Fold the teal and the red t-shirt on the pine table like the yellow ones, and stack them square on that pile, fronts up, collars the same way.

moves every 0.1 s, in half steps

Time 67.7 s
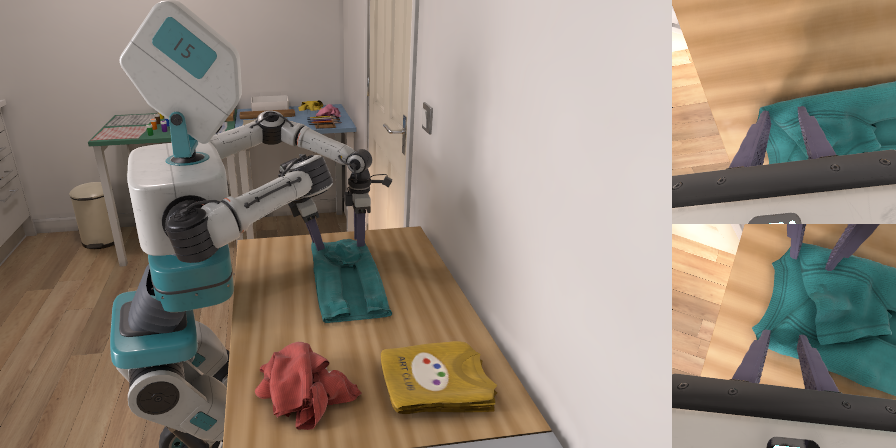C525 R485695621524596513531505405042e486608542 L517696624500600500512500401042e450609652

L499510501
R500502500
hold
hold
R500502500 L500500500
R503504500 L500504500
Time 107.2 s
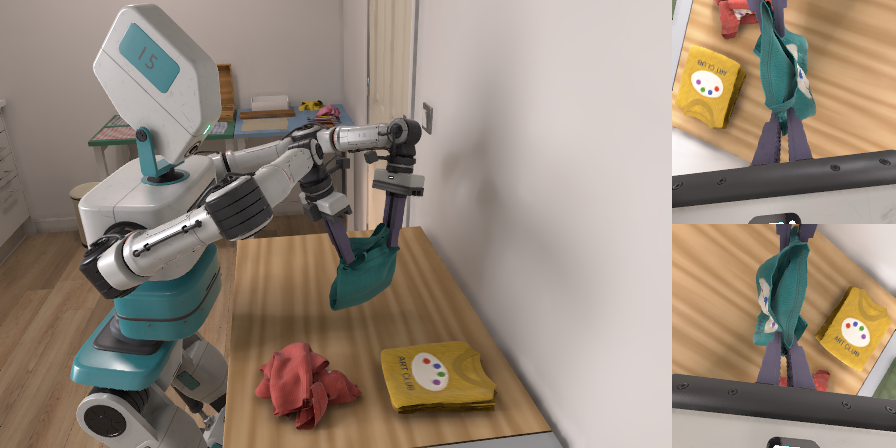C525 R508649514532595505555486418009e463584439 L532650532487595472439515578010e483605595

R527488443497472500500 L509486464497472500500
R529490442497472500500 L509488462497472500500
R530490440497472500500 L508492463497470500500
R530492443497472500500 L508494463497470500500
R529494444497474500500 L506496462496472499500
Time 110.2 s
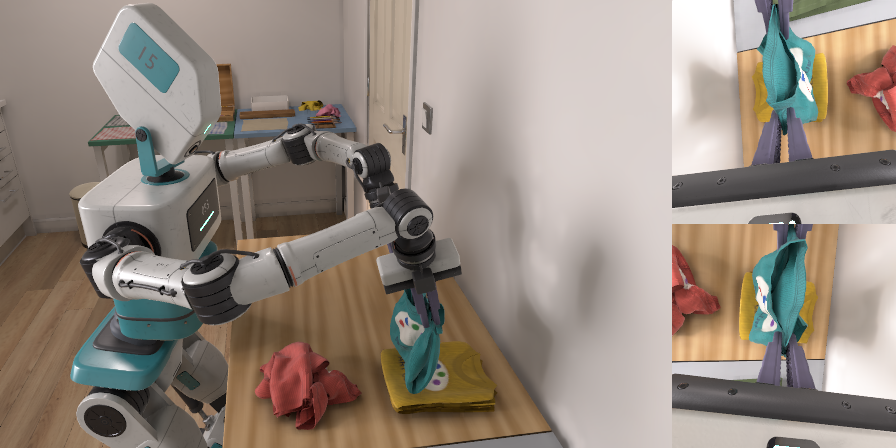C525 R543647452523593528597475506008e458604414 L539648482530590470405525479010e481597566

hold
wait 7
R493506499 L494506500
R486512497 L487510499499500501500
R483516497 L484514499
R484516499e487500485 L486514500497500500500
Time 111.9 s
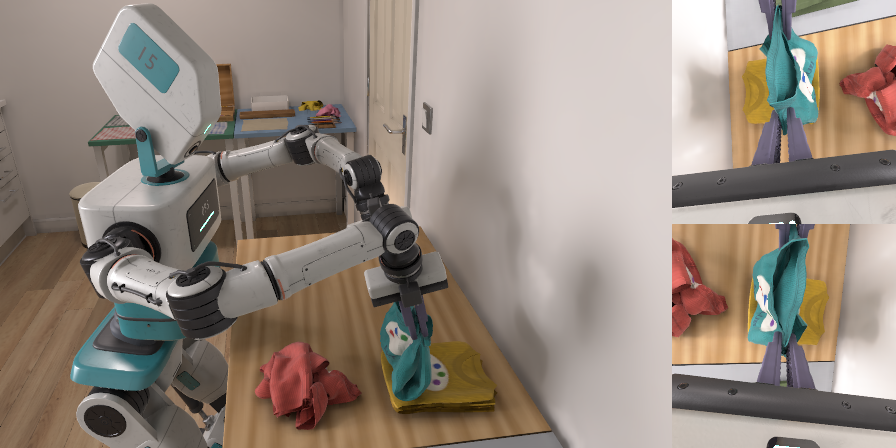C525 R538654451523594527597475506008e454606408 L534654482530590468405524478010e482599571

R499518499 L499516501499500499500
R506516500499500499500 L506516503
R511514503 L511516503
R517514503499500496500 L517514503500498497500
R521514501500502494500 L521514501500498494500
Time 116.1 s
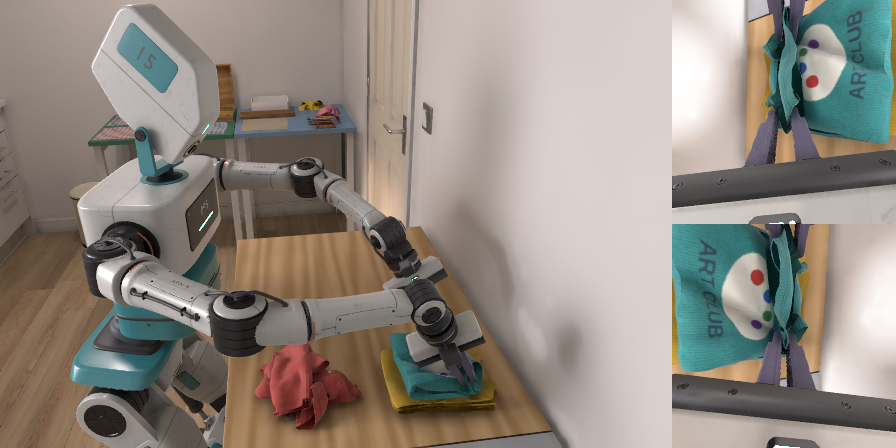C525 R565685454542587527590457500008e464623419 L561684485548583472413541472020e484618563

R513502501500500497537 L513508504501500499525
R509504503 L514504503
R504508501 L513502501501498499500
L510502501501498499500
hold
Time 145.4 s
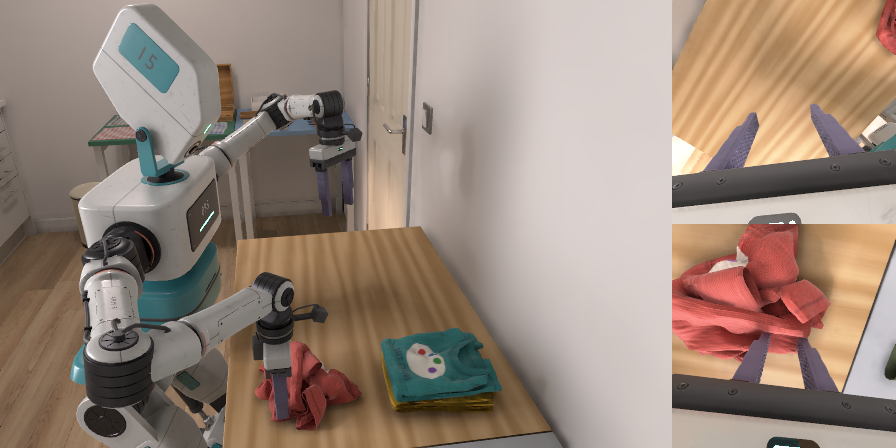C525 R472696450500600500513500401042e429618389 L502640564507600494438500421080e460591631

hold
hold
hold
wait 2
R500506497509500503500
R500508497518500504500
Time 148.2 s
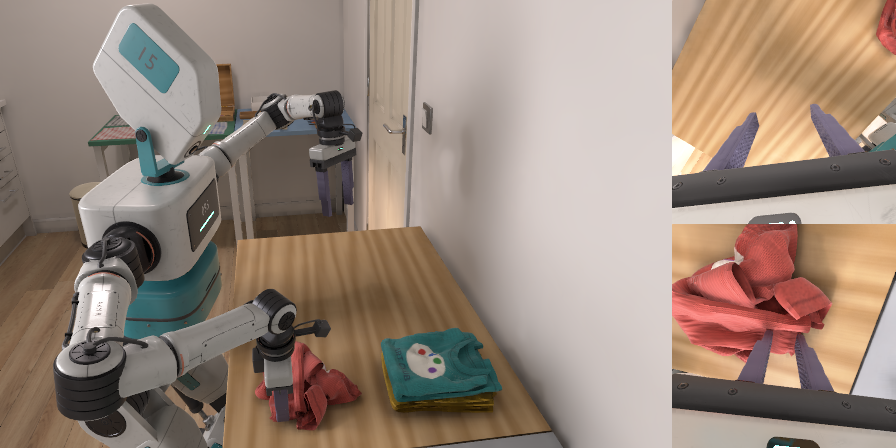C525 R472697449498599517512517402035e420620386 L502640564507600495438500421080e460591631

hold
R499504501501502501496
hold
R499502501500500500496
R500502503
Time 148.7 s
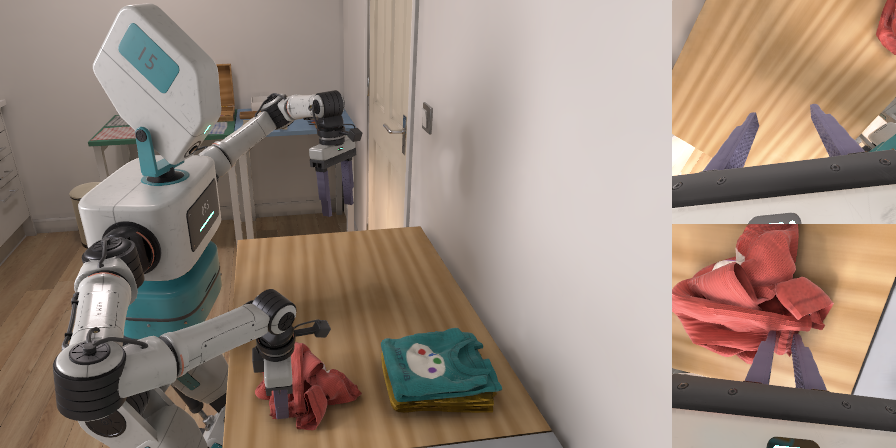C525 R472697450498598518512518402025e420621386 L502640564507600495438500421080e460591631

R500504503499500501495
hold
R500504500500500500496
R499502501
R499502501500500500491
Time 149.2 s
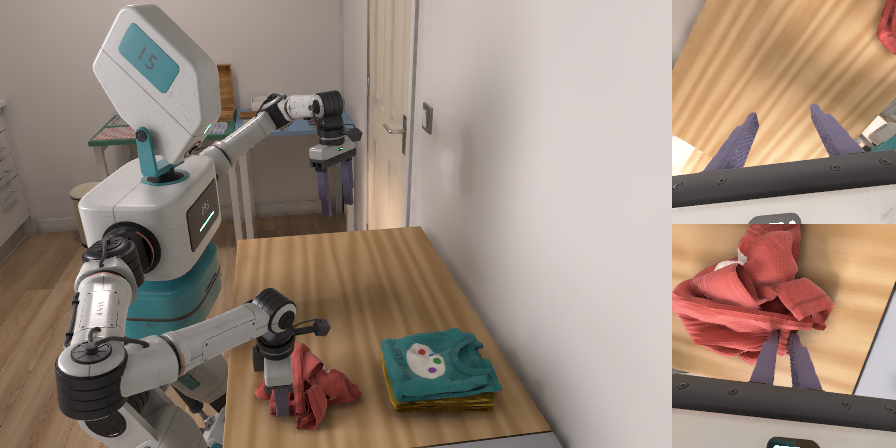C525 R472697450498598517512518402018e420621386 L502640564507600495438500421080e460591631

R500504500499500501491
R500504500499500501494
R500504500500500500494
R499504499500500500495
R499504499500500500495
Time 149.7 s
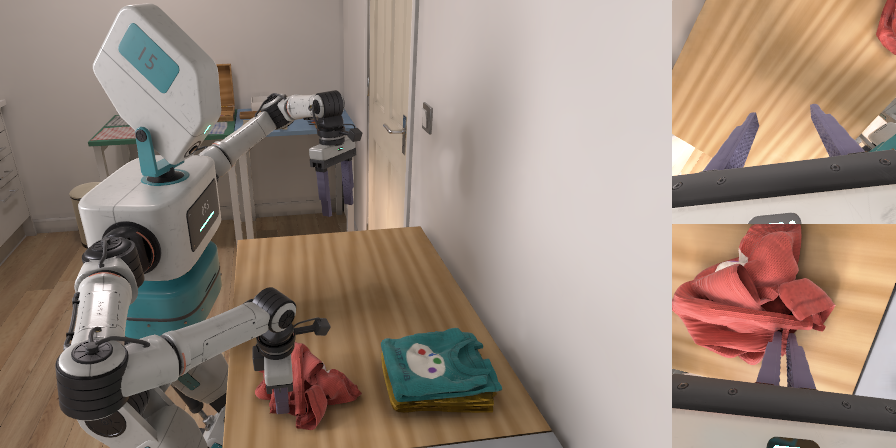C525 R472697450498598517512517402009e421621386 L502640564507600495438500421080e460591631

hold
hold
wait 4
R499490499496500501500
R497478500493502502500
R499470501492500500500
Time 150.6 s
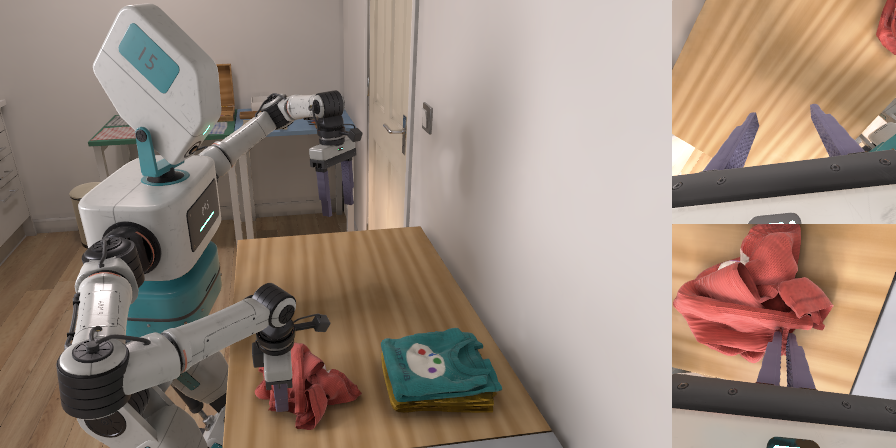C525 R472695450498599515512515402008e421620387 L502640564507600495438500421080e460592631

R499464501490500499500
R497458500490500499500
R500456500489500500500
R500460500489500500500
R500462500490500499500
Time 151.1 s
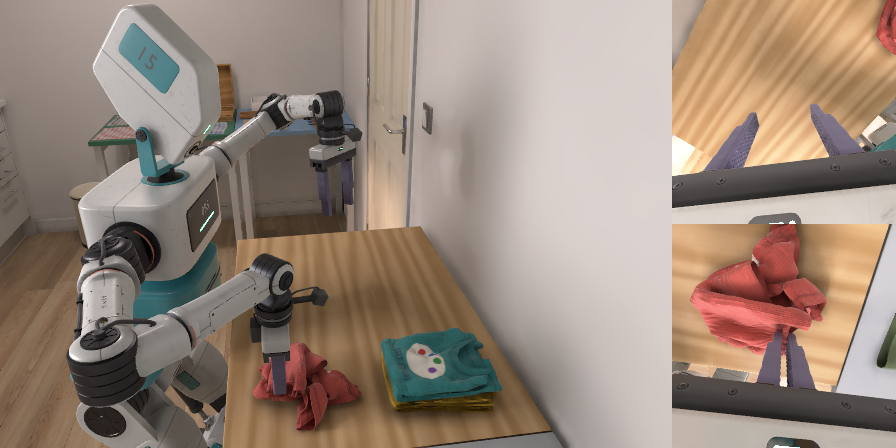C525 R472684450499600505512505401008e426616388 L502640564507600495438500421080e460591631

R499466501490500499500
R499472501492500500500
R500484500
hold
hold
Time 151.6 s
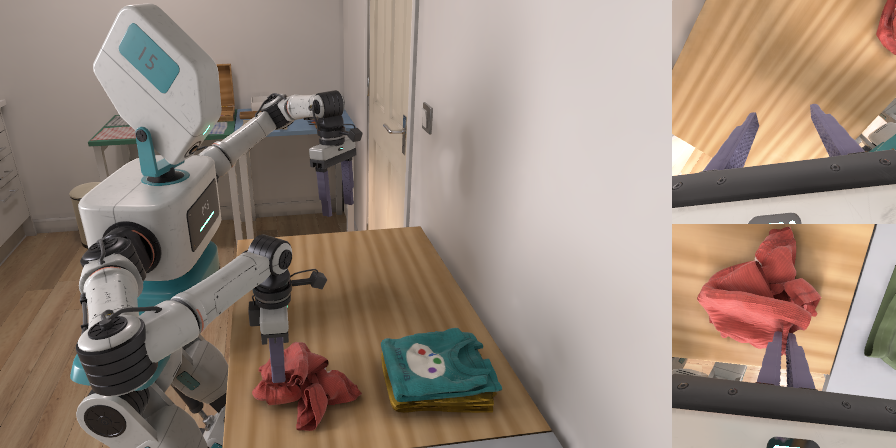C525 R472678451499600500512500401008e429614390 L502640564507600495438500421080e460591631

R500500500
hold
R500496500 L499500501
R500484500500500497500 L499498504499502499500
R501470501 L499496507
R500462503501498496500 L496496510497504497500
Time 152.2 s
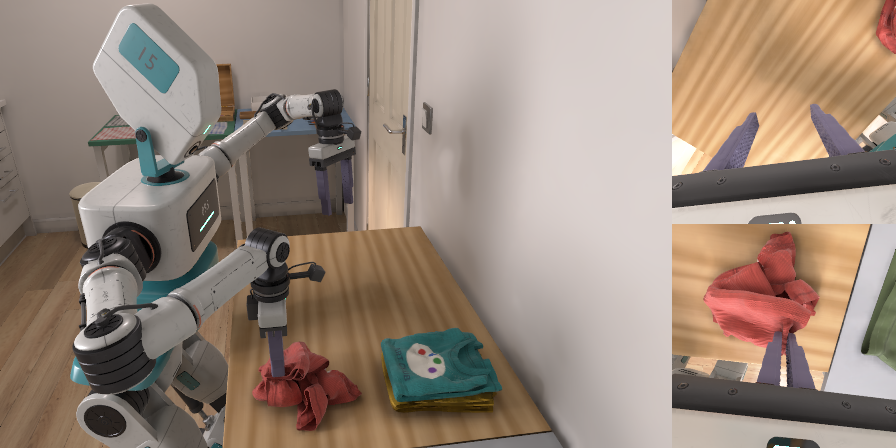C525 R472673451501600500512500401008e428613389 L501640566508600494438500422080e459592632

R500460503500498494500 L496498510497504497500
R501458504500498494500e494478500 L496496510497504497500
R503456506500498494500e497480500 L497496511499504496500
R503452508501498493500e499484501 L497496511497506494500
R503450508501498493500e500484503 L496496513496506496500
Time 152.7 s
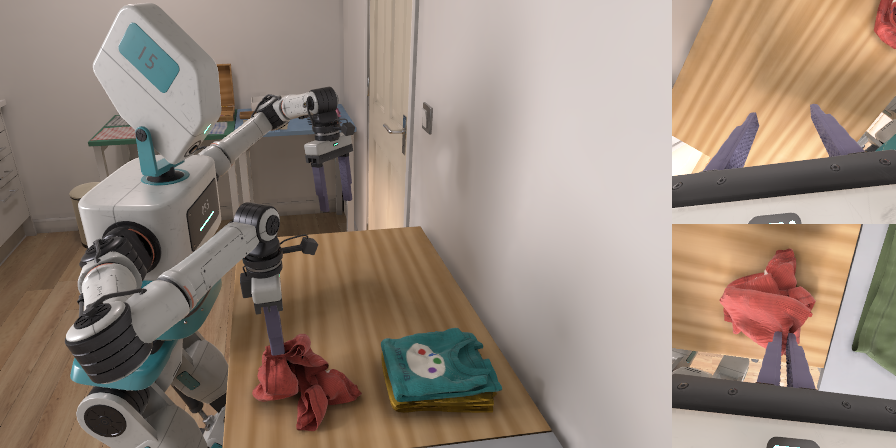C525 R472661452507600501514500401008e427608390 L500639568511599490434500425080e456593636

R504446510501498493500e501482504 L495496514496506496500
R504444513501498493500e503478506 L496496513497506497500
R504442513501498490500 L496494513497506497500
R506440514501498490500 L495494514496506496500
R507438515503496489500 L495496514494506494500
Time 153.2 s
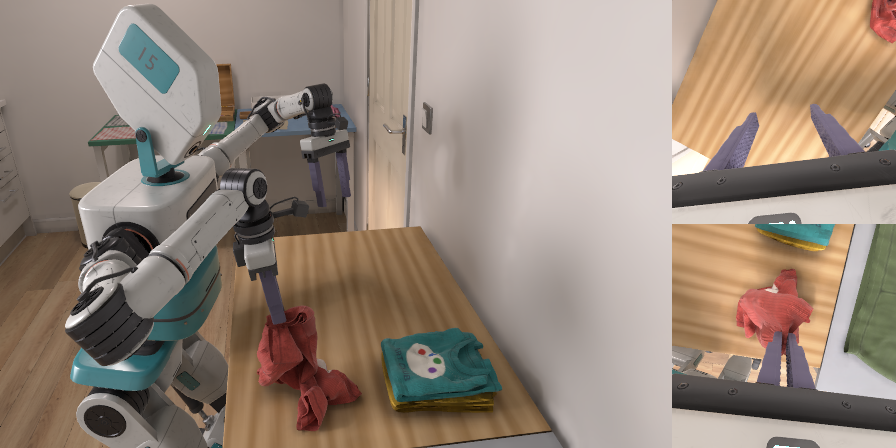C525 R474645456516599503516500401008e428602391 L499637572514598485430500429080e451596641

R507436518503496489500 L496496516496506496500
R507436518503496489500 L496496516496506496500
R509434522501496487500 L495494514496506496500
R509430528503496486500 L495494517496506496500
R510426535504496484500e507458521 L495494517496508496500
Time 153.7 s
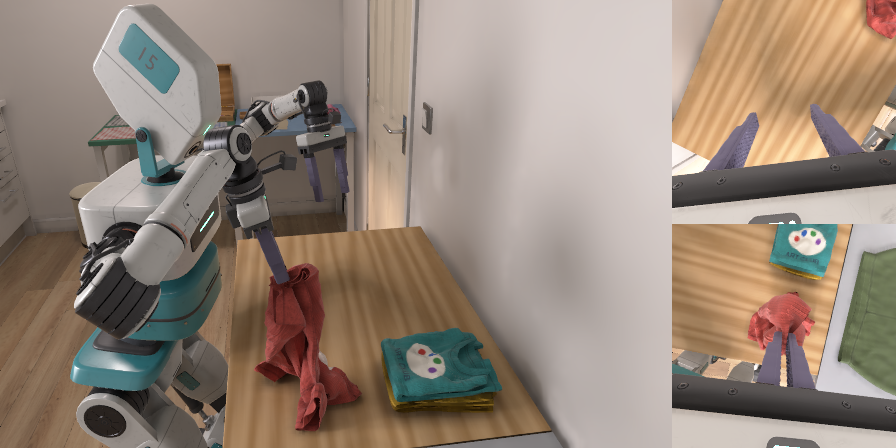C525 R476627462528596506520500402008e430595395 L498636577517596480426500433080e446600645

R513424541504494484500 L493494516494508494500
R515424545504494482500 L493496516494506494500
R516426549504494482500 L496496516496506496500
R518428551505494483500 L496494516496508496500
R518430553505492483500 L496494516494506497500
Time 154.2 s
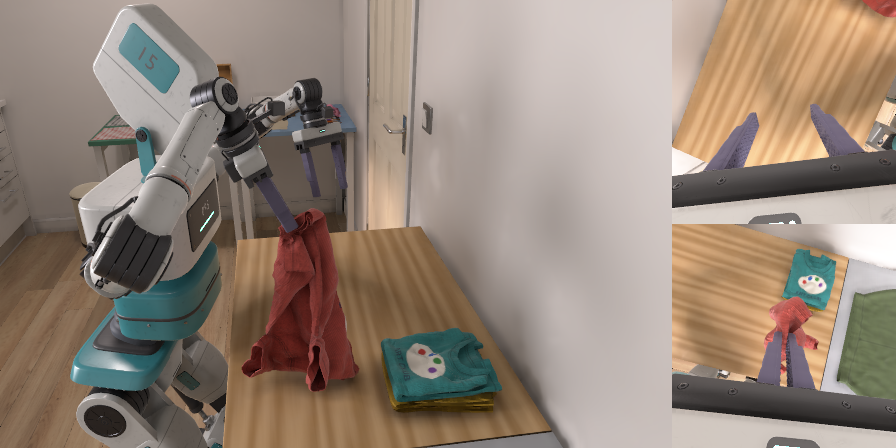C525 R480606475542590511525500403008e434583403 L497634581520594474421500439080e440604650

R518432553507492482500 L495494517494506497500
R518438551505494483500 L495494517494506494500
R516442549504494484500 L496496516494506494500
R516446549504492484500e503470531 L495496514494508497500
R518450548505492486500 L495494514494508497500
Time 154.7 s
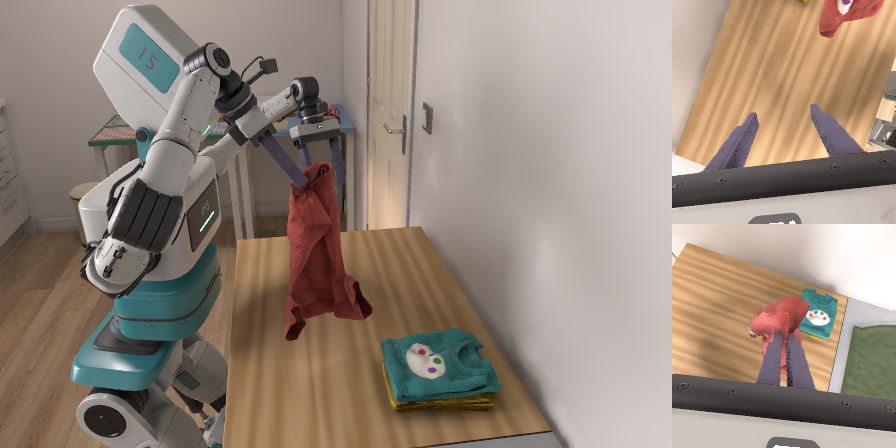C525 R485590489554582518532499405008e438574413 L495633585522592467417500444080e435608653

R518452548507494487500 L496494516496506496500
R519454549505494489500 L496496516496506496500
R518458548504492487500 L495496514496506499500
R518460548504492487500 L496496513496506499500
R518462545505494489500 L496496513494504497500
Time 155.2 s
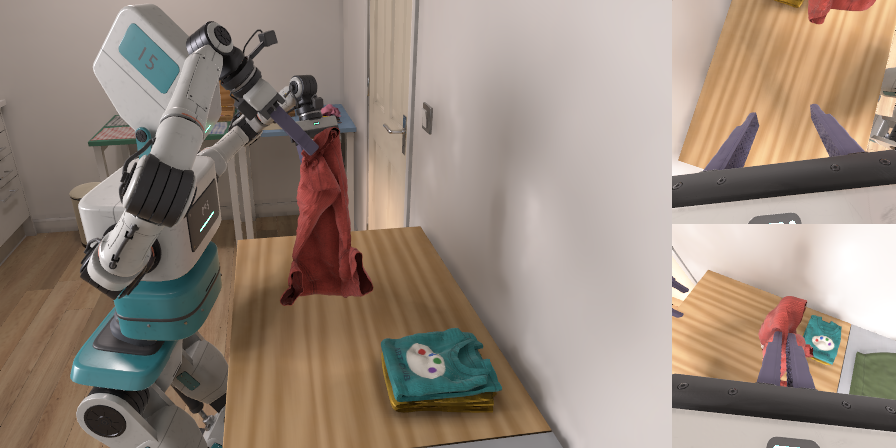C525 R490578502561576524538500407008e440569422 L494632589522590462414500449080e430611655

R518466545504494490500 L496496513494504497500
R515468545504492490500 L496496513497506497500
R515470542506492491500 L496496510497506497500
R515474539506494491500 L497496509496504499500
R515478539504494493500 L497496511496504499500
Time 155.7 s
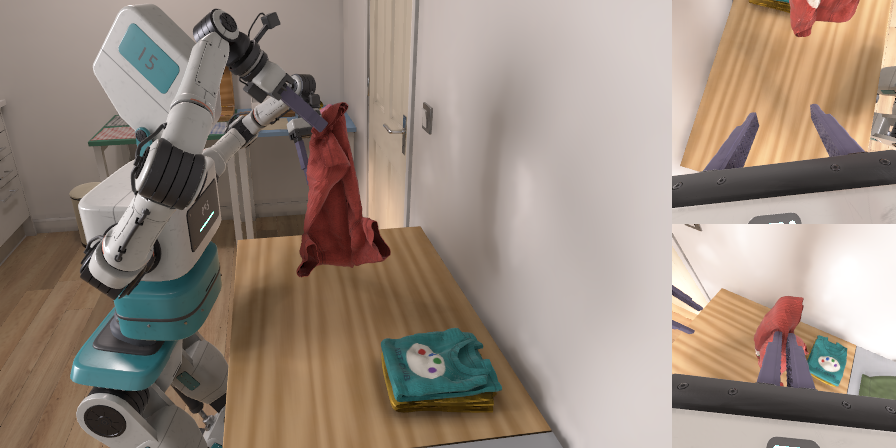C525 R495571513565570531543500410008e443565430 L493630592523588458412500452080e427613656

R515478537503494491500 L497498511497504497500
R512482531503496494500 L497498509497502497500
R506490517503498497500
hold
hold
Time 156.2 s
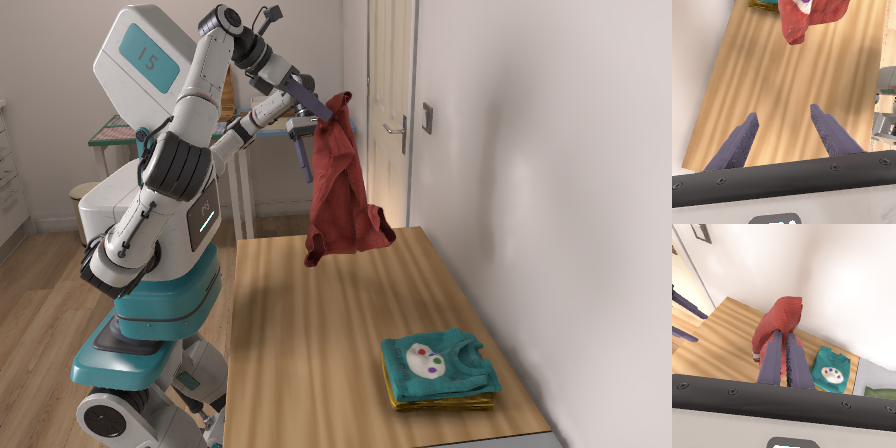C525 R497567519566567534545500411008e444564434 L493630594523587456411500454080e425614657

hold
hold
hold
hold
hold
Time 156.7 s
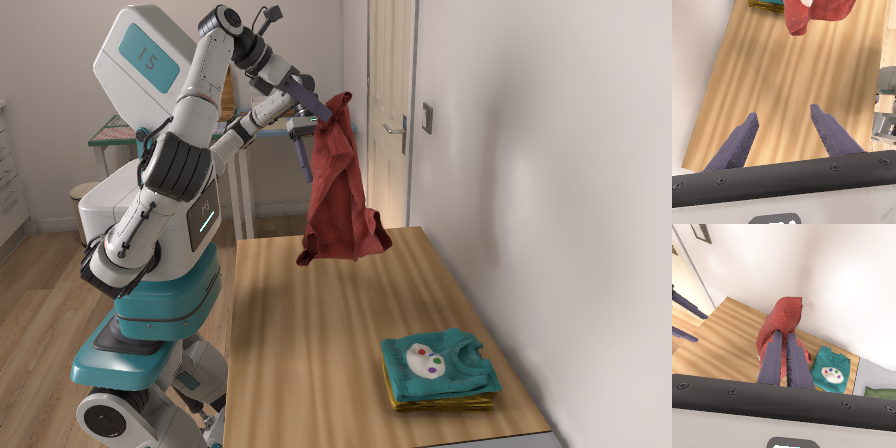C525 R497568518566567534545500411008e444564434 L493630594523587456411500454080e425614657

hold
hold
hold
hold
hold
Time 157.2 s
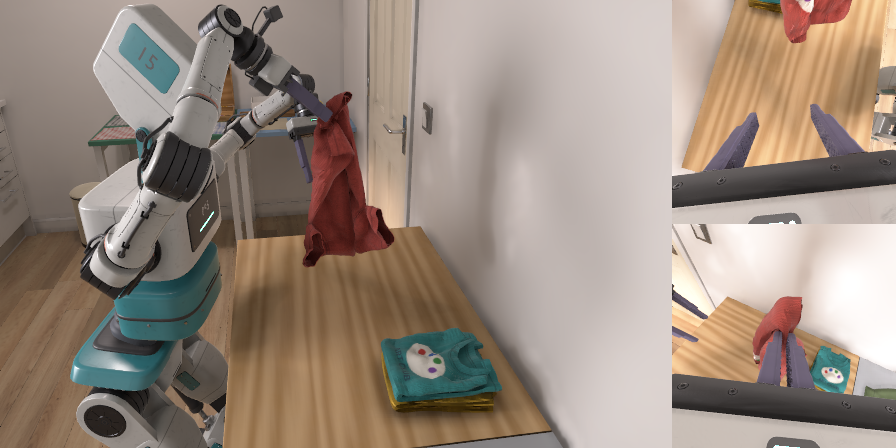C525 R497568518566567534545500411008e444564434 L493630594523587456411500454080e425614657

hold
hold
hold
hold
hold
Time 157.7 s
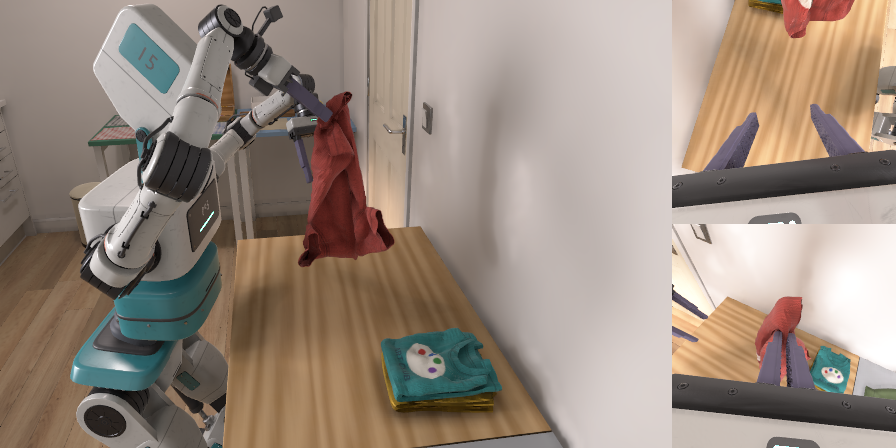C525 R497568518566567534545500411008e444564434 L493630594523587456411500454080e425614657

hold
hold
hold
hold
hold
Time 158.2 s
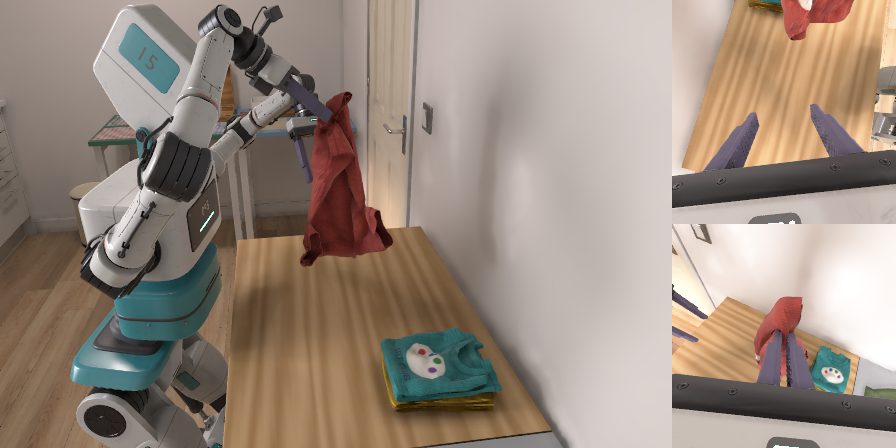C525 R497568519566567534545500411008e444564434 L493630594523587456411500454080e425614657

hold
hold
hold
hold
hold
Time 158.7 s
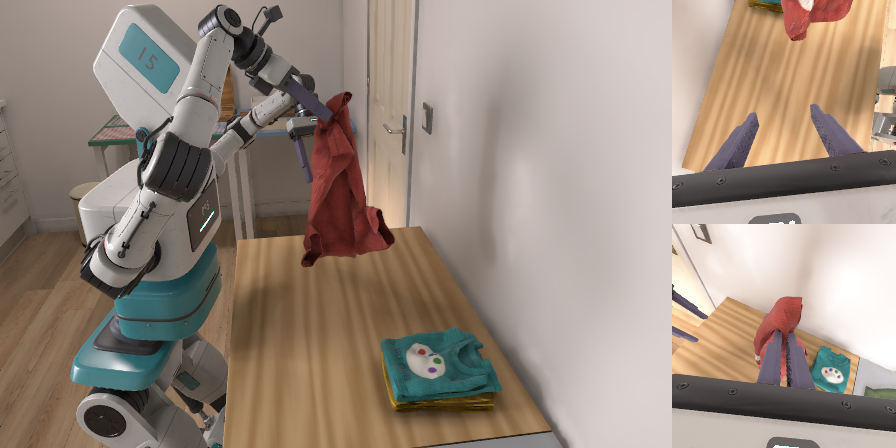C525 R497568518566567534545500411008e444564434 L493630594523587456411500454080e425614657

hold
hold
hold
hold
hold
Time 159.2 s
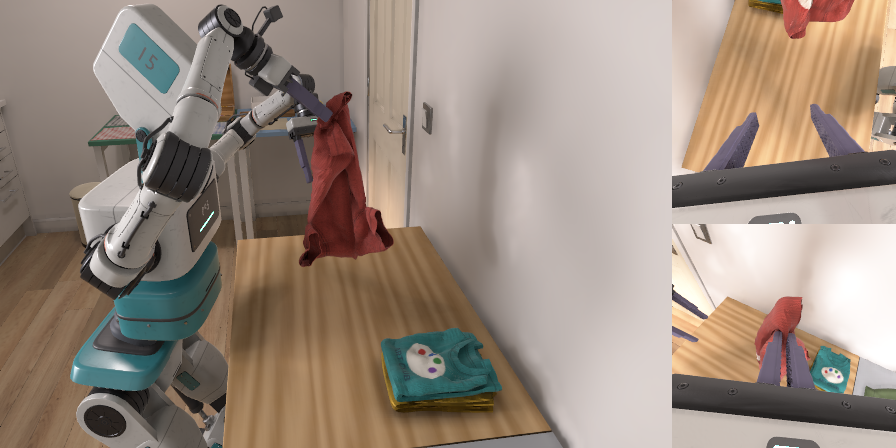C525 R497568518566567534545500411008e444564434 L493630594523587456411500454080e425614657

hold
hold
hold
hold
hold
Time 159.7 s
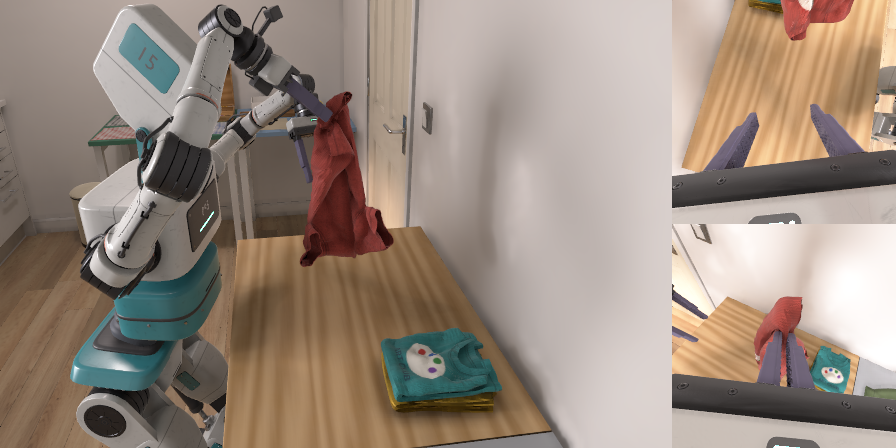C525 R497568518566567534545500411008e444564434 L493630594523587456411500454080e425614657

hold
hold
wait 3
R500500497 B500500502
R499500496 L497500503 B501500505
R497498494 L493500507 B501500509
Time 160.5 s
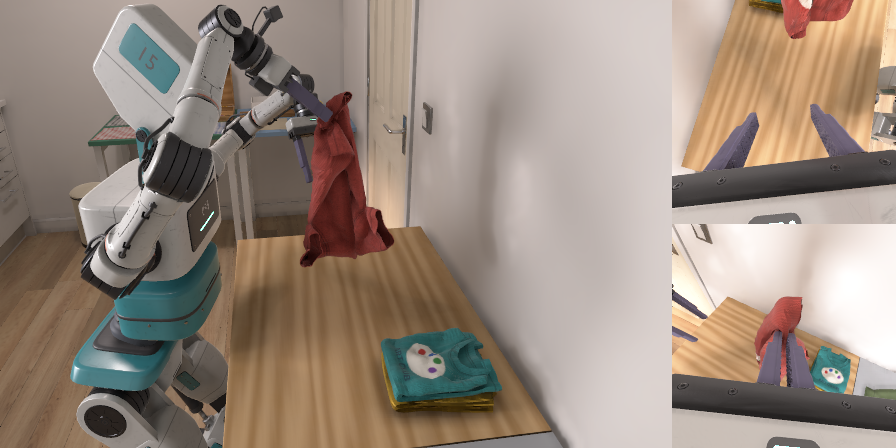C525 R497568519566567534546500411008e444564434 L492630595523587456412500453080e424614657

R496500493499502499500 L493500510500498500500 B502500512
R496500490499504499500 L493498510500496500500 B502500515
R497500486500504500500 L493500510 B502500517
R495500482501506501500 L492500509500498500500 B502500519
R494498477500506500500 L493500507 B503500521
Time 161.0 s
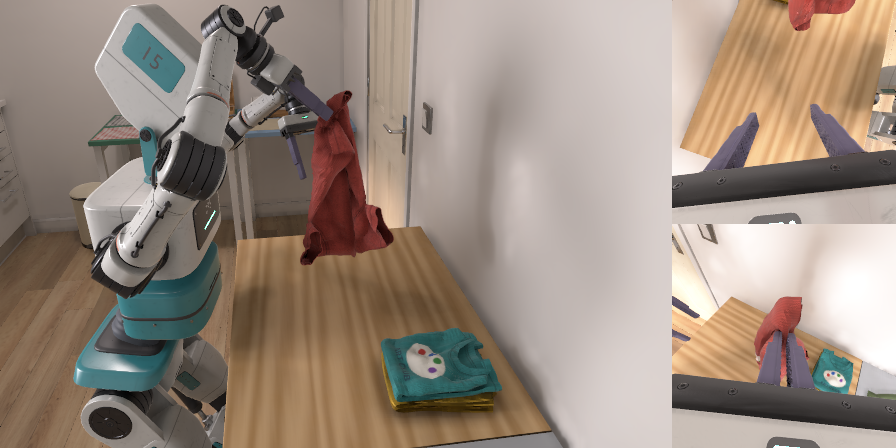C525 R497568521565567536548500412008e449564435 L487630603527587458416500446080e414616659

R494498475500506500500 L496500504500498500500 B503500522
R495500473500508500500 L497500503 B503500522
R494500472500508500500 B502500522
R494500472500508500500 L499500501 B502500521
R494500472500508500500 L500500500 B503500519
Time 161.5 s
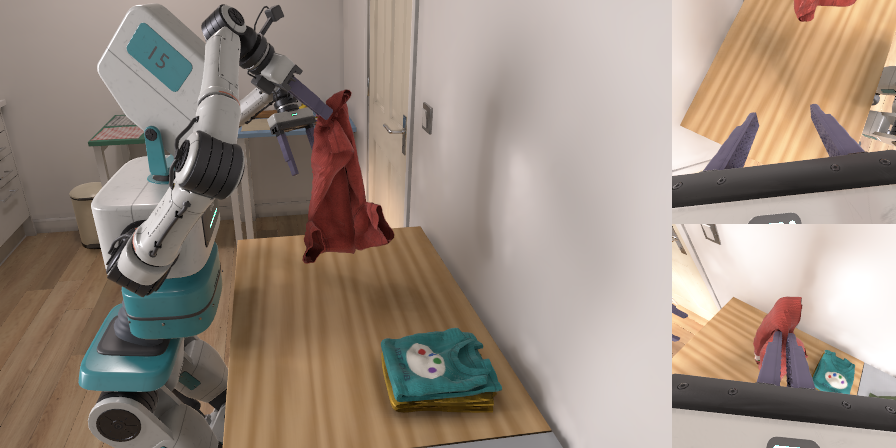C525 R497567523565567537549500413008e456564436 L480630611531587461421500439080e403616660

R497500472500508500500e486496480 L504500499 B503500517
R498500473500506500500 L507500496 B502500515
R495500476500506500500 L506500494500502500500 B501500513
R497500480500506500500 L506500494 B501500510
R498500484 L507500493500504500500 B501500506
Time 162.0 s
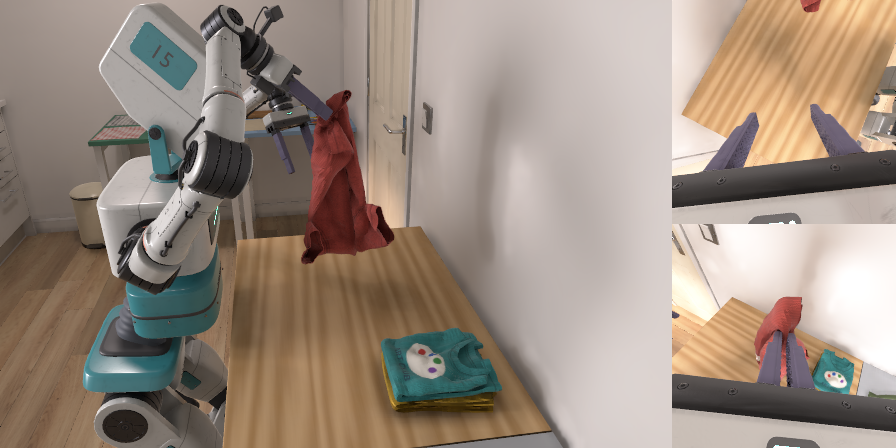C525 R497567522565567536548500412008e459564435 L478630615533587462424500435080e398616661

R500500486500504500500 L511500491
R500498489 L510500490500502500500
R500498492500502500500 L507500493500502500500
R500500494
hold
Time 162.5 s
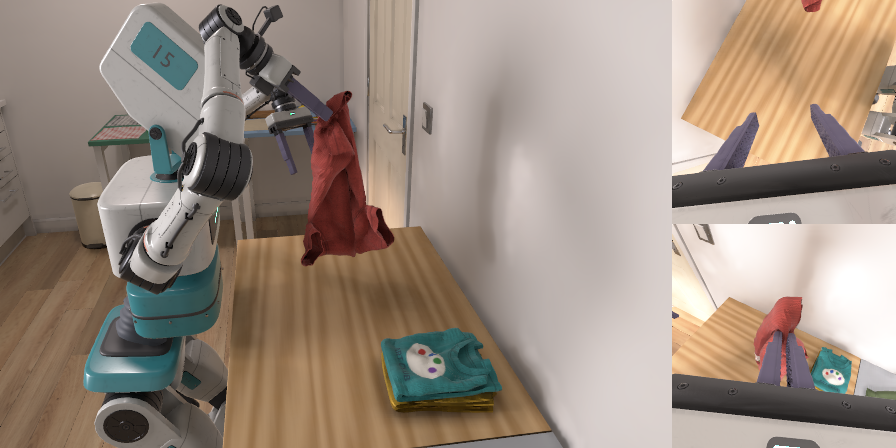C525 R497567519566567535547500412008e458564434 L479630613532587461423500437080e400614661

L501500499
R500500500
hold
hold
hold
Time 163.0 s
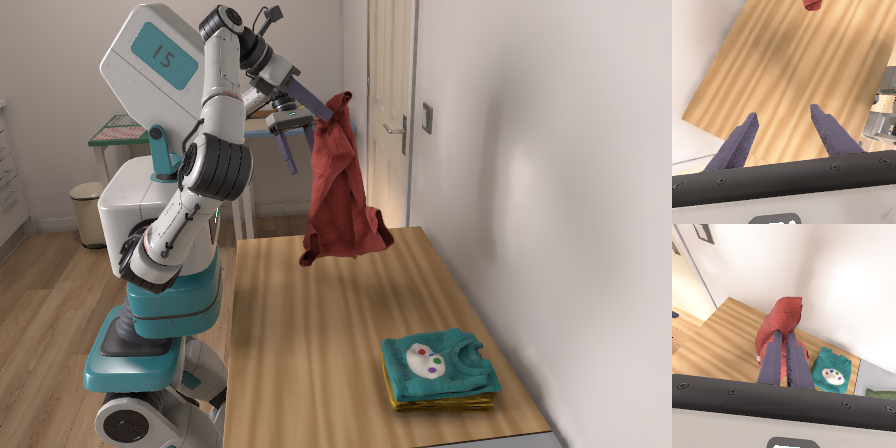C525 R497567519566567535547500412008e459564434 L480630613532587461423500437080e400614661

hold
hold
hold
hold
hold
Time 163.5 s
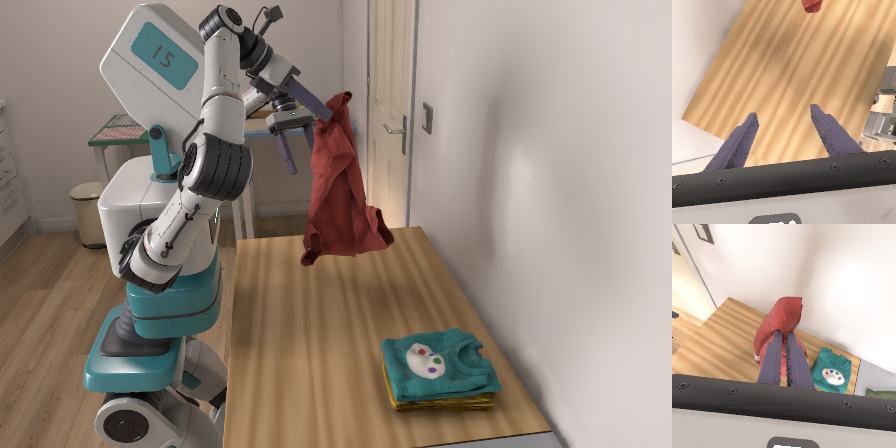C525 R497567519566567535547500412008e459564434 L480630613532587461423500437080e400614661

hold
hold
hold
hold
hold
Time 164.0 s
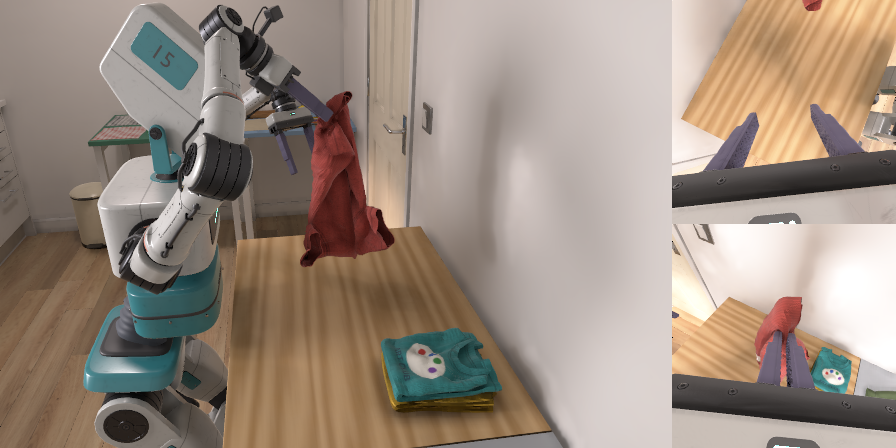C525 R497567519566567535547500412008e459564434 L480630613532587461423500437080e400614661

hold
hold
hold
hold
hold
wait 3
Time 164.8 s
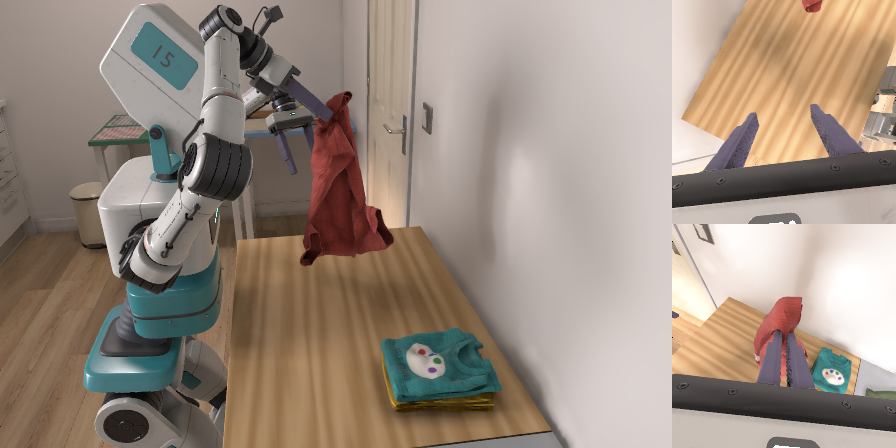C525 R497567519566567535547500412008e459564434 L480630613532587461423500437080e400614661

R504512493499502504500
R508524489499502510500 L500502503501498501497
R511530486499502513500 L499504504
R511532486499504513500 L499504504501498501500
R511534489497504514500 L499504504501498501500
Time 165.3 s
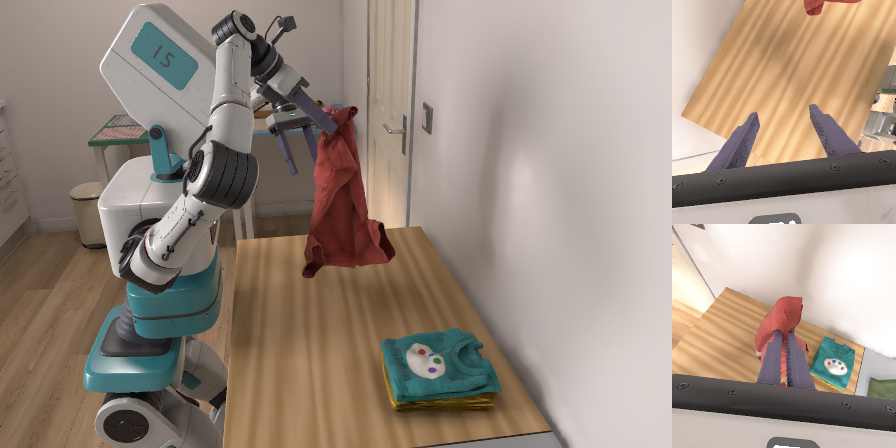C525 R499575516560573532544504410008e461567432 L479631614531587463424500435077e400614661

R511536491497502514500 L499504504503498503500
R510538493499502513500 L500504506503498503500
R510542493500504514500 L500502506501498501497
R508542494502504516500 L497504506501498501500
R508544497502504516500 L497504506503496503500
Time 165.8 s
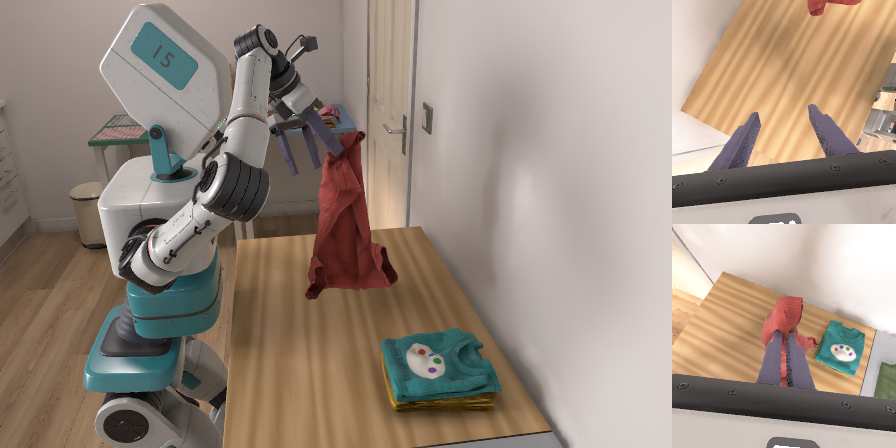C525 R502586514550581531540509409008e464571431 L479632615531589465425500434074e400614661

R506546500502504516500 L497504506
R504548501502502516500 L499504507503498503497
R501550501503502517500 L499504507503498503500
R501552504504502515500 L499504504503496503500
R499554513506502514500 L497506506
